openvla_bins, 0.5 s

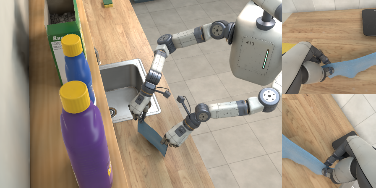R 0 124 1558, 5 71 70, -73 51 -46, 0, tips 14 36 125, 17 49 125, 6 45 63, -10 43 56, -22 42 51. L 114 202 1472, -26 44 86, 72 -50 47, 0, tips 16 -52 123, 16 -68 125, 6 -45 64, -10 -43 56, -22 -41 51. Camera 2183, -5 -72 -70

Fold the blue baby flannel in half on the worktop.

136 125 134 116 119 141 0 128 128 128 128 128 128 128 128 128 128 128 128 128 128 128 136 126 134 114 117 140 0 128 128 128 128 128 128 128 128 128 128 128 128 128 128 128
